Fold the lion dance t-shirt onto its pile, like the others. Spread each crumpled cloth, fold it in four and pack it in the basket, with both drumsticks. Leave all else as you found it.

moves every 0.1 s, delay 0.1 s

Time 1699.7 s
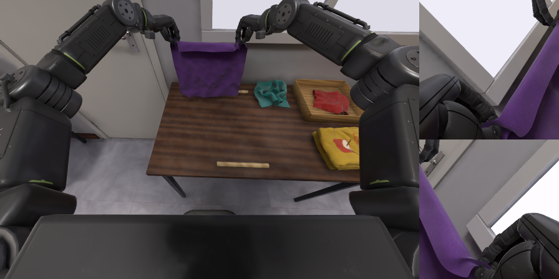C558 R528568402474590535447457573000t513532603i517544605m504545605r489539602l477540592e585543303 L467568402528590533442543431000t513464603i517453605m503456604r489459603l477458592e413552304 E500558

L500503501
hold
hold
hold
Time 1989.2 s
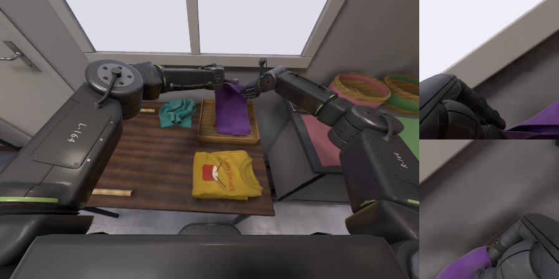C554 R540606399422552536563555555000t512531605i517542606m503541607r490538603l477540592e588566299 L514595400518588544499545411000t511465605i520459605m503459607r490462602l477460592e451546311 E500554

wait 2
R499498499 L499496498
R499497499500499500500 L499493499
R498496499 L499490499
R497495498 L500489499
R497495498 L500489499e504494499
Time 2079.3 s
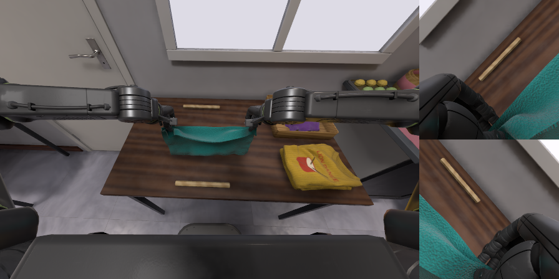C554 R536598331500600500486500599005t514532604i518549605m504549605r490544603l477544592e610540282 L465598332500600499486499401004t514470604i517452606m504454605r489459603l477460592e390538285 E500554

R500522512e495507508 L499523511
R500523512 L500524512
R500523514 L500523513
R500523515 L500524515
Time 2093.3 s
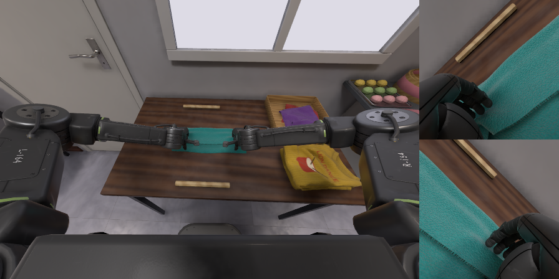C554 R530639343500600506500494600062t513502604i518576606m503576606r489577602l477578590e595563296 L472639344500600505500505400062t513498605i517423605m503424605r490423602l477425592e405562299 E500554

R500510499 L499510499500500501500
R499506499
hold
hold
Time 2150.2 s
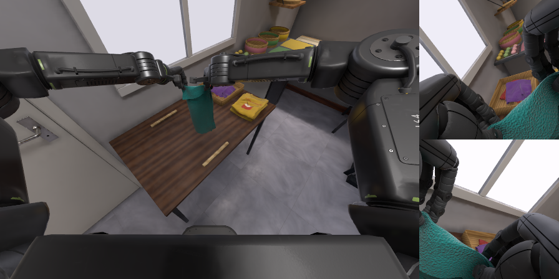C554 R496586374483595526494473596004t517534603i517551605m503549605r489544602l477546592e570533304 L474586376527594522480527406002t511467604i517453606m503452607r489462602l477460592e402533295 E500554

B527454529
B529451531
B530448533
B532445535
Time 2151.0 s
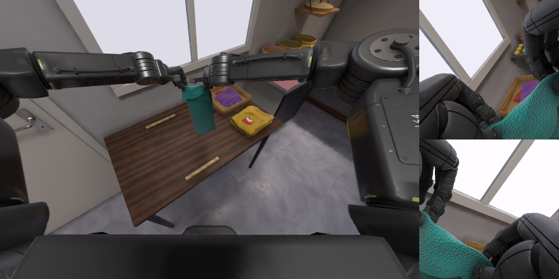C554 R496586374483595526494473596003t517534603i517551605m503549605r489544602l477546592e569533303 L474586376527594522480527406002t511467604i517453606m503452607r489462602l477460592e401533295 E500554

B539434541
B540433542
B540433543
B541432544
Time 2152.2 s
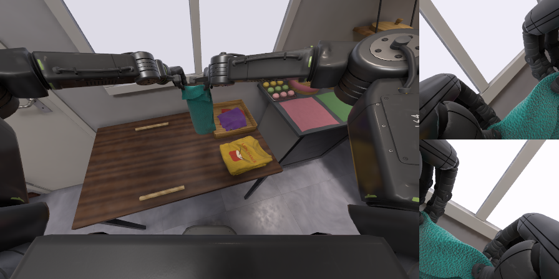C554 R496586374482595526494473596003t518534603i517551605m503548604r489544602l477546592e571533305 L474586376527594522480527406002t510467604i517453606m503452607r489462603l477460592e403533295 E500554

B535441538
Rl500499500 Lm501510495 B534443536
B532446534
B530448532
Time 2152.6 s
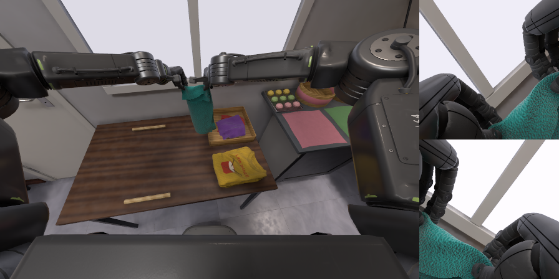C554 R496586374482595526494473596002t519535603i517551605m503548604r489544602l477546592e569533303 L474586376527594522480527406002t511467604i518454606m504452607r489462603l477460592e401533294 E500554

B528452531
B526455529
Ri500487496 B524459526
B522462523
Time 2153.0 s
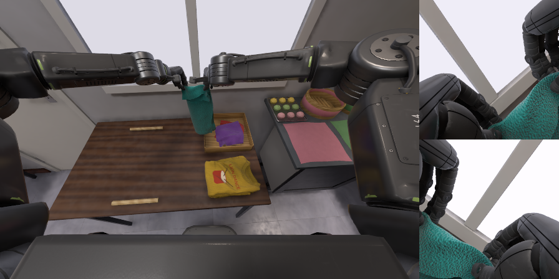C554 R496586374482595526494473596002t519535603i517551605m503548604r489544602l477545592e569533303 L474586375527594522480527406001t511467604i519454606m504452607r489462603l477460592e401533294 E500554

Rm500496498 B519466521
B517470519
B514475516
Rm501496499 B512479513
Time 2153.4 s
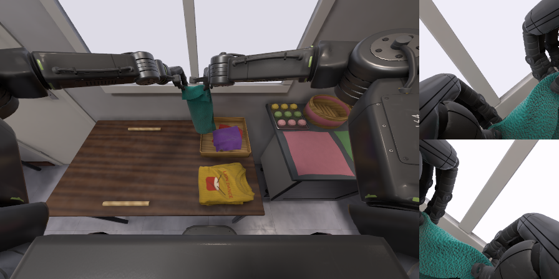C554 R496586374482595526494473596002t519534603i517550606m503548604r489544602l477545592e570533304 L474586375527594522480527406001t510467604i519454606m504452607r489462603l477460592e401533294 E500554

Rt496516493 B509484510
Ri500487495 B507489507
Rm500496498r500499500 B504493504
Rl500499500
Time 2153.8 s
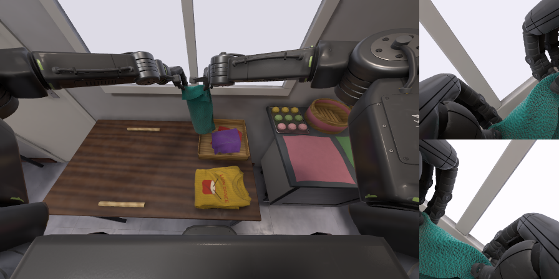C554 R496586374482595526494473596002t519534603i518550606m503547605r489544602l477545592e570533305 L474586375527594522480527406001t510467604i519454606m504452607r489462603l477460592e402533294 E500554

hold
Rt496517493
hold
hold
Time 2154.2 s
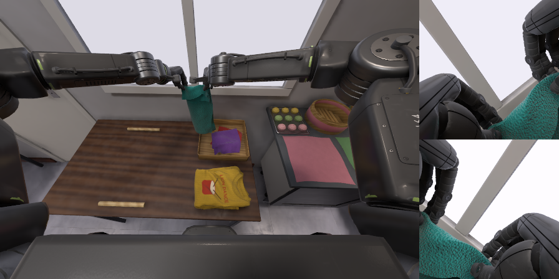C554 R496586374483595526494473596002t520534603i518550606m503547604r489543602l477544592e571533305 L474586375527594522480527406001t510467604i519454606m504452607r489462603l477460592e403533295 E500554

Rm501495498
Ri499486495
hold
hold
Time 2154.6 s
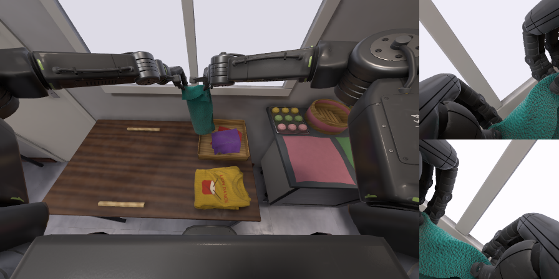C554 R496586374482595526494473596002t520535603i519550606m504547605r489543602l477544592e571533305 L474586375527594522480527406001t510467604i519454606m504452607r489462603l477460592e403533294 E500554

Ri498486495
hold
Rr500499500
hold
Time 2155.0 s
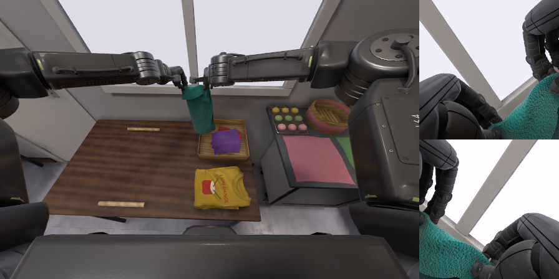C554 R496586374482595526494473596002t519534603i517550606m504547605r489543602l477544592e571533305 L474586376527594522480527406001t510467604i519454606m504452607r489462603l477460592e403533295 E500554

hold
Rt496517492
hold
hold
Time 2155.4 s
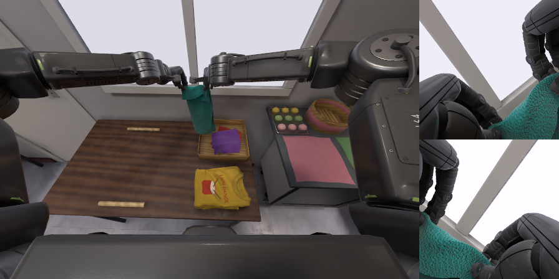C554 R496586374482595526494473596002t519534603i517550606m504547605r489542602l477544592e571533305 L474586375527594522480527406001t510467604i519454606m504452607r489462603l477460592e403533295 E500554

hold
hold
R502499498 L502499498
R507499496 L507499496
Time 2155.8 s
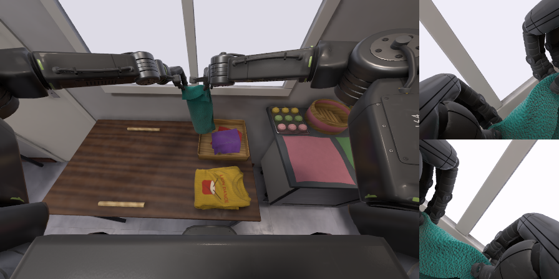C554 R496586374482595526494473596002t519534603i517550606m504547605r489542602l477544592e571533305 L474586375527594522480527406001t510467604i519454606m504452607r489462603l477460592e403533295 E500554

R514499494 L514499493
R521500490500499500500 L521500489500499500500
R527500487 L526500486
R530500484500498500500 L530500483500498500500
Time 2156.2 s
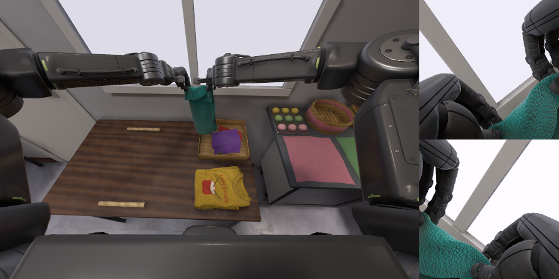C554 R499586373482595526494473596002t519534603i517550606m504547605r489542602l477544592e574533304 L477586374527594522480527406001t510467604i519454606m504452607r489462603l477460592e404533295 E500554

R533500482500498500500e532498486 L533500480
R535501480500498500500e534498484 L534501478500498500500
R536502477500498500500 L535502475500498500500
R536505474500497500500 L536504472500497500500
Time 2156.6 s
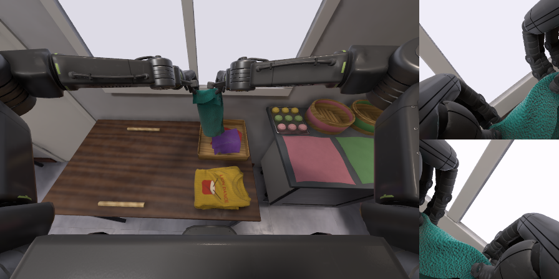C554 R508586368482595526492472596002t519534603i517550606m504547605r489542602l477544592e584533300 L486586369526594522482527405001t510467604i519454606m504452607r489462603l477460592e408534298 E500554

R536507472500497500500 L536507470500497500500e522502512
R534511471499497500500 L534510469e523503512
R530514471 L530513469500498500500e521505511
R525519472 L525518471e517509510
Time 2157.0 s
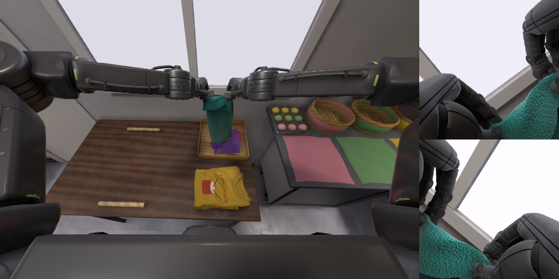C554 R520589360481595526489472595002t519535603i517550606m504547605r489542602l477544592e595534294 L498589360525594523485527405001t510467604i519454606m504452607r489462603l477460592e413534301 E500554

R519523474498499499500 L519523473499499499500e514513509
R512527479 L512527479
R507529486497499499500 L507529486498500500500
R503527492 L503528492498500500500
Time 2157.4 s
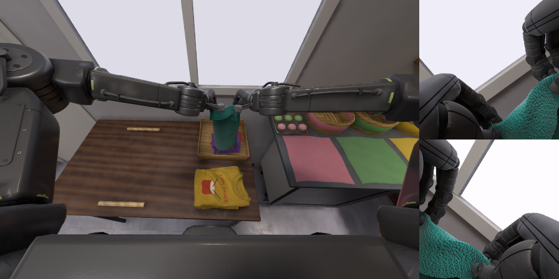C554 R526595352481595524488473596001t519534603i517550606m504547605r489542602l477544592e602538289 L504595352526594522486526405001t510467604i519454606m504452607r489462603l477460592e418537304 E500554

R501524497497500500500e498509504 L501525497497500500500
R500516499 L500517499
L499509499
hold
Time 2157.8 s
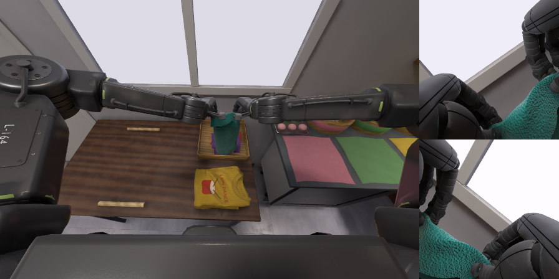C554 R526602351481596522488476596001t519534603i517550606m504546604r489542602l477544592e603541289 L505602351525595520486524404001t510467604i519454606m504452607r489462603l477460592e419542305 E500554

hold
hold
R500500499
hold
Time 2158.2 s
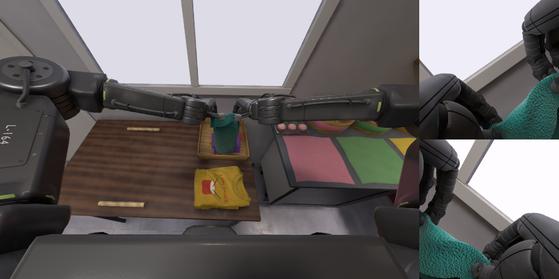C554 R526603351481596521488476596001t519534603i517550606m504546604r489542602l477544592e603542290 L504603351526595520486524404001t510467604i519454606m504452607r489462603l477460592e419542306 E500554

hold
L499500499
L498500499
hold
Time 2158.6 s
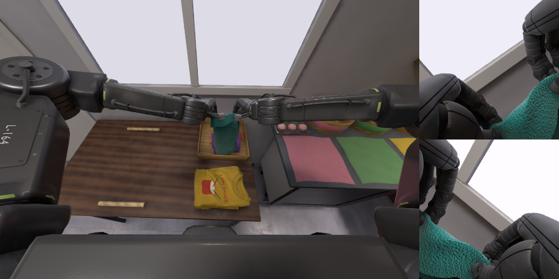C554 R526603351481596521488476596001t519534603i517550606m504546604r489542602l477544592e603542289 L504603351526595520486524404001t510467604i519454606m504452607r489462603l477460592e419542306 E500554

hold
R499499499
hold
hold
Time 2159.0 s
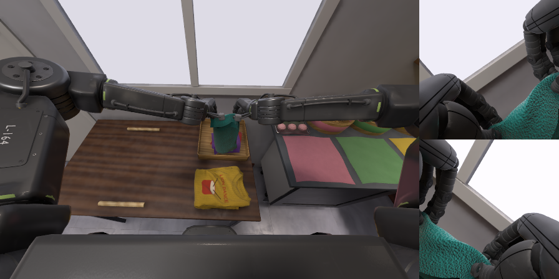C554 R526603351481596521488476596001t519534603i517550606m504546604r489542602l477544592e603542289 L504603352526595520486524404001t510467604i519454606m504452607r489462603l477460592e419543306 E500554

hold
hold
hold
hold
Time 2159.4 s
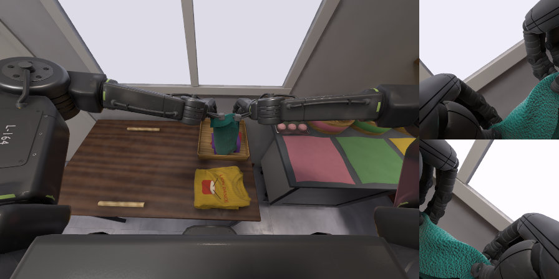C554 R526603351481596521488476596001t519534603i517550606m504546604r489542602l477544592e603542290 L504603352526595520486524404001t510467604i519454606m504452607r489462603l477460592e419543306 E500554

hold
hold
hold
hold
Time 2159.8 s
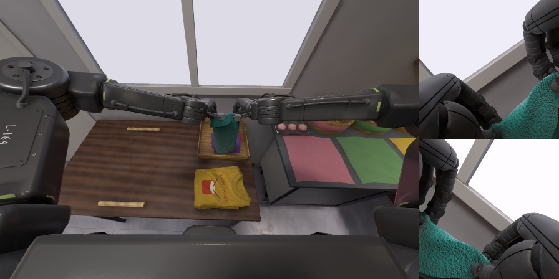C554 R526603351481596521488476596001t519534603i517550606m504546604r489542602l477544592e603542290 L504603352526595520486524404001t510467604i519454606m504452607r489462603l477460592e419543306 E500554

hold
hold
hold
hold
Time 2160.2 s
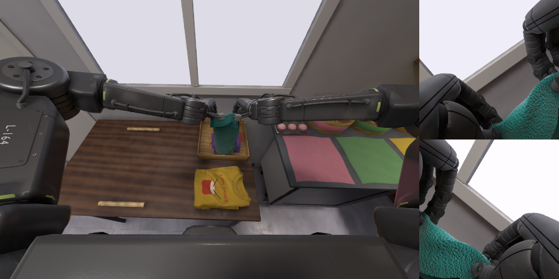C554 R526603351481596521488476596001t519534603i517550606m504546604r489542602l477544592e603542290 L504603352526595520486524404001t510467604i519454606m504452607r489462603l477460592e419543306 E500554

R500502503 L499502503
R500505507 L500505507
R500508513499500500500 L500508512499500500500
R500510517 L500510517e507503503
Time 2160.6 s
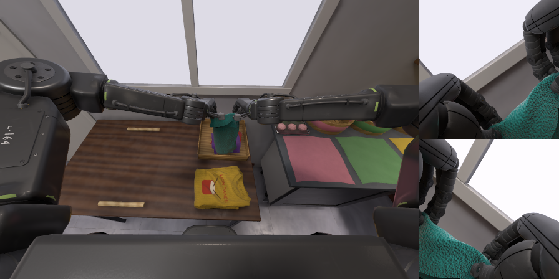C554 R526604352481596521488476596001t519534603i517550606m504546604r489542602l477544592e602542290 L504604352526595520486524404001t510467604i519454606m504452607r489462603l477460592e419543306 E500554

R500512521498500500500 L500512520
R500513523 L500512523499500500500t505479491
R500514525 L499513525499500500500
R500514527499500500500 L499513526499500500500
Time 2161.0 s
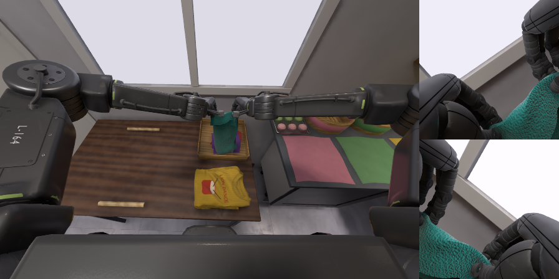C554 R526608359481596519488478597001t519534603i517550606m504546604r489542602l477544592e600543292 L505608359525595518486522403001t510467604i519454606m504452607r489462603l477460592e422544307 E500554

R500515527e482506514 L499515527499500500500
R500516527499500500500 L499516527
R500516526 L500516526499500499500
R501517525 L500516525
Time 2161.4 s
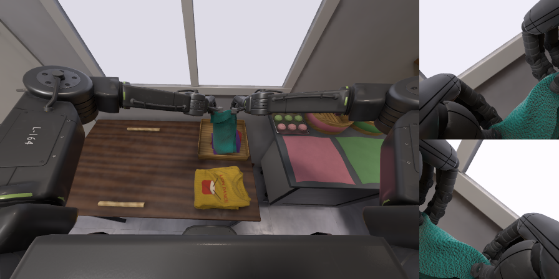C554 R526613368481597518487480597001t519534603i517550606m504546604r489542602l477544592e595546296 L505613368525595517486521403001t510467604i519454606m504452607r489462603l477460592e425548308 E500554

R501516523 L500516523
R501515520500500500500 L500515521500500500500e516510505
R500513517 L500513517
R500510514 L500510514
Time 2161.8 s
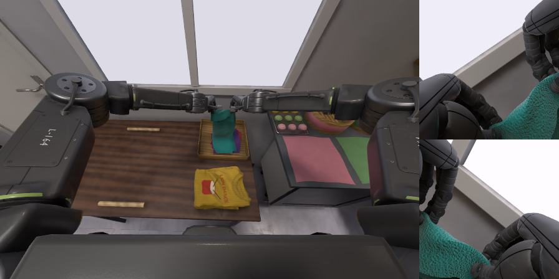C554 R527618375481597517487480597001t519534603i517550606m504546604r489542602l477544592e591549299 L505618375526595515486520403001t510467604i519454606m504452607r489462603l477460592e429552309 E500554

R500507509 L499507509
R500503504500500500500
R500501501 L499501501
hold
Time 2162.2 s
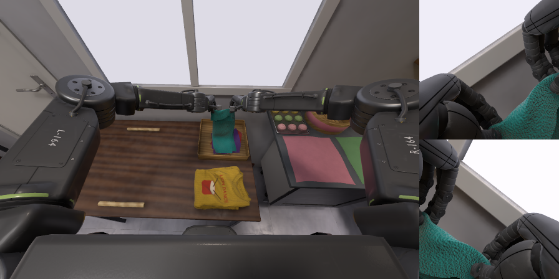C554 R527621378481597517487480597001t519534603i517550606m504546604r489542602l477544592e588550300 L505621378526595515486519403001t510467604i519454606m504452607r489462603l477460592e432553309 E500554

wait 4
R499499498
hold
hold
R499499499
hold
hold
hold
R500503502 L500502502499499500500
R500506506499500500500 L500506506
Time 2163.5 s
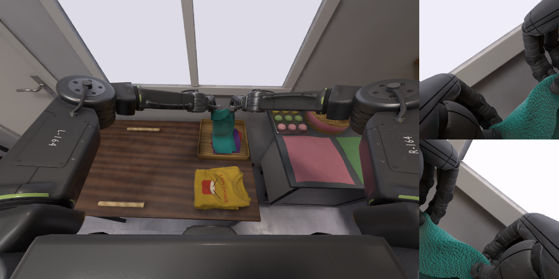C554 R527621378481597517487480597001t519534603i517550606m504546604r489542602l477544592e588551301 L505621378526595516486520403001t510467604i519454606m504452607r489462603l477460592e432553310 E500554

R500511510 L500511510
R500514513 L500514513499500500500
R501517515498501500500 L500517515498500500500
R501519516 L500519516
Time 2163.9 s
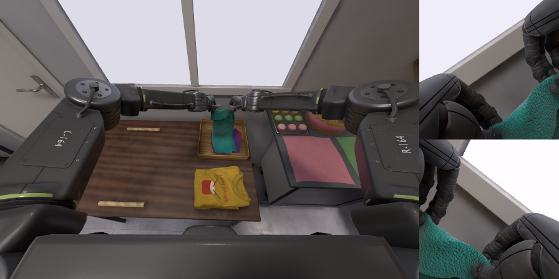C554 R527623381481597516487481597001t519534603i517550606m504546604r489542602l477544592e585552302 L505623381525596515486519403001t510467604i519454606m504452607r489462603l477460592e435555310 E500554

R501522517498501499500 L500522517498500500500e522523500
R501525517497500499500 L500525517498500500500
R501527516497500500500 L500527515497500499500
R500529512497500500500e476524506 L500530511497500499500
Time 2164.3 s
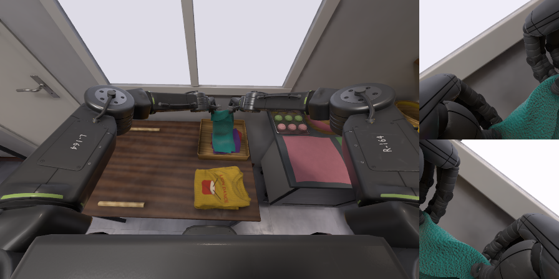C554 R527630386481597513488484598002t519534603i517550606m504546604r489542602l477544592e579555305 L506630386525596512486516402001t510467604i519454606m504452607r489462603l477460592e441561310 E500554

R500531506497500500500e481529503 L500532505496499500500
R501533499496500500500 L500534498496499500500
R502533491495500500500t496518492 L501532490495499500500
R502530484495500500500 L501530483495500500500
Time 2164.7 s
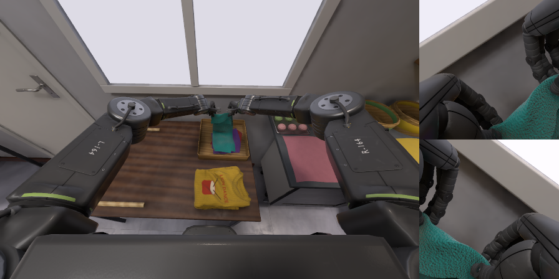C554 R527640389481598509488488599002t519534604i517550606m504546604r489542602l477544592e573562306 L506640389526596508487511402001t510467604i519454606m504452607r489462603l477460592e448568309 E500554

R501526477495501500500l500499500 L501526477495500500500
R501522471495501499500i500486495 L501522472495500500500
R502518468495501499500 L501518469495500500500
R502514467495500500500 L501514467495500500500e487499500
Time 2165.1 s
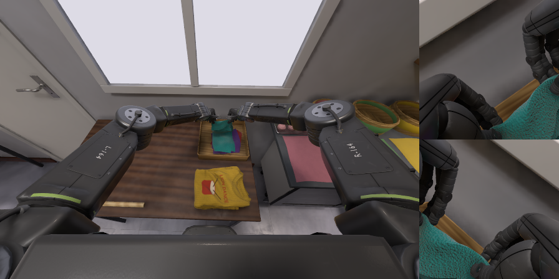C554 R528648384481598504488493599002t519534604i517550606m504546604r489542602l476543592e574567305 L506649384526597503487506401002t510468604i518455606m504452607r489462603l477460592e449573308 E500554

R501511467495500500500 L501510467495500500500
R501508469495500500500 L501507468495500500500
R501505470495500500500 L501505470495500500500
R501503473495500500500 L500503473494500500500
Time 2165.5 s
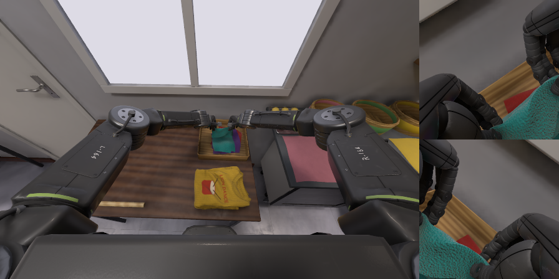C554 R529653375481598499488498599002t519534604i518549606m504546604r489542602l477543592e579569303 L507653375526597498487501401001t510468604i518455606m504452607r489462602l477460592e444573308 E500554

R500502476495499500500 L500502476495500500500
R500501479495499500500 L500500479495500500500
R500500485 L500500485
hold
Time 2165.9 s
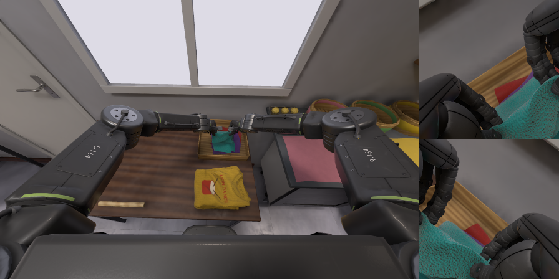C554 R529654368481598495488503599002t519534604i518549606m504546604r489542602l477543592e583568301 L507654368526596494487497401001t510468604i518455606m504452607r489462602l477460592e440572308 E500554

hold
hold
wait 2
R500503496499500500500e496499502 L499503496499500500500
R501507495e495501502 L500507495
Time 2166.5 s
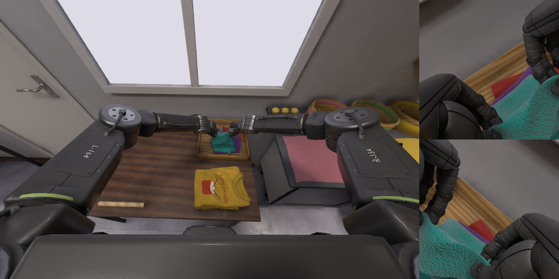C554 R529654366481598493488505599002t519533604i518549606m504546604r489542602l477543592e584568301 L507654366526596491487495401001t510468604i518455606m504452607r489462602l477460592e440572308 E500554

R502513494498500500500 L501513493499501500500
R503516494 L502516494499501499500e504517495
R503520495 L502520495
R502522496 L502522496
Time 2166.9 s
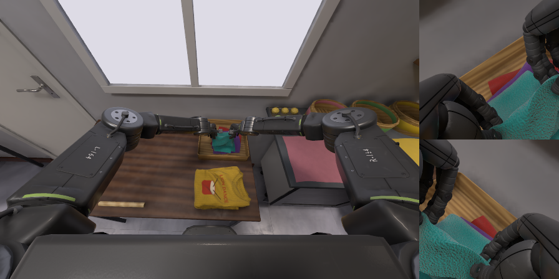C554 R529657365481598491488507599002t519533604i518549606m504546604r489542602l477543592e583569301 L508657365526596490486493401001t510468604i518455606m504452607r489462602l477460592e440574308 E500554

R501522498 L501522498500500500500
R501521500 L501520500
R500518503 L500518503
R500514505 L500514505
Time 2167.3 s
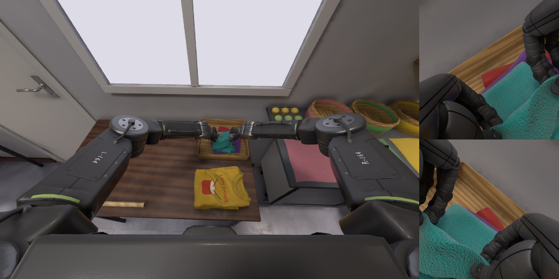C554 R530664364481598491488507599002t519533604i518549606m504546604r489542602l477543592e581573301 L508664364526596489486493401001t510468604i518455606m504452607r489462602l477460592e443580306 E500554

R500509504500500500500 L499509504
hold
R500501500
hold
